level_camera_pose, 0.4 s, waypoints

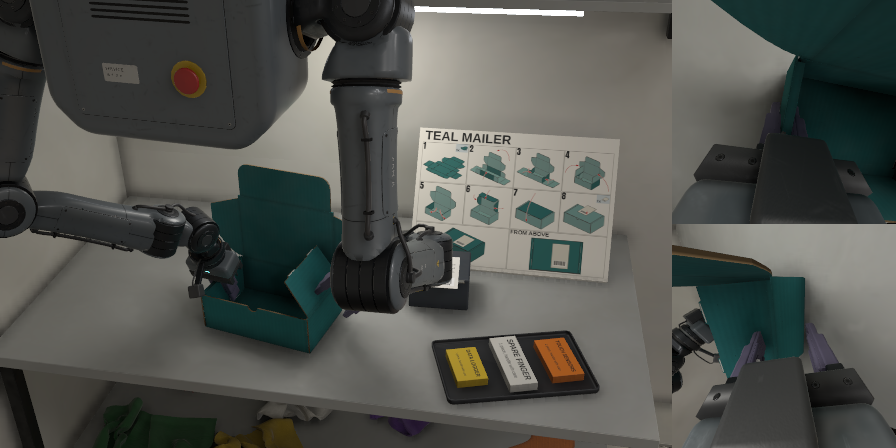R -29 905 1292, -53 74 42, 74 64 -19, 60. L -253 964 1412, 16 92 36, 91 -1 -40, 13. Base. Camera 994, -2 50 87, 100 3 0
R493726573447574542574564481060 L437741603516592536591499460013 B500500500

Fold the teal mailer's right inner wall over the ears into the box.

R486726576466587536585545472060 L437741603516592536592500460000
